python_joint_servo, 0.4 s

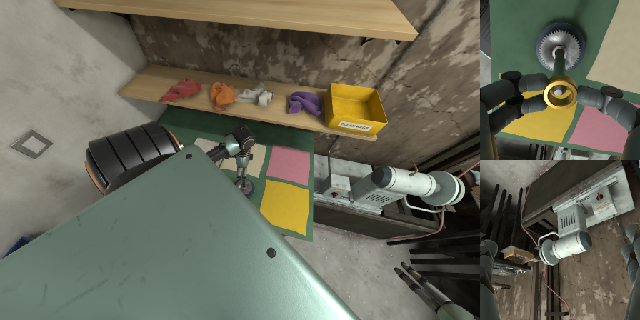R joints -27 76 141 32 -62 -32, 418 -328 1162, 57 1 -82, 0 100 1, 126, tips 0 -75 146, 12 74 147, -12 74 147. L joints -11 26 117 27 -104 -124, 353 325 1014, -1 -1 -100, 72 70 -1, 24, tips 0 23 129, 12 -18 130, -12 -18 130. Torso joints 941. Base. Head 49 57. Camera 98 52 1689, 36 41 -84, 75 -66 0
right.servo_j([-0.469, 1.320, 2.459, 0.556, -1.084, -0.559])
right.gripper.move(0.126)
right.move_thumb(0.000, -0.075, 0.146)
right.move_index(0.012, 0.074, 0.147)
right.move_middle(-0.012, 0.074, 0.147)
left.servo_j([-0.188, 0.453, 2.039, 0.468, -1.814, -2.162])
left.gripper.move(0.024)
left.move_thumb(0.000, 0.023, 0.129)
left.move_index(0.012, -0.018, 0.130)
left.move_middle(-0.012, -0.018, 0.130)
torso.move(0.941)
base.move(0.000, 0.000, 0.000)
head.move(0.848, 1.001)

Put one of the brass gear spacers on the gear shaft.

right.servo_j([-0.470, 1.320, 2.461, 0.554, -1.084, -0.558])
left.servo_j([-0.160, 0.393, 2.027, 0.410, -1.841, -2.193])
left.gripper.move(0.009)
left.move_thumb(0.000, 0.018, 0.127)
left.move_index(0.012, -0.015, 0.129)
left.move_middle(-0.012, -0.014, 0.128)
head.move(0.847, 1.001)
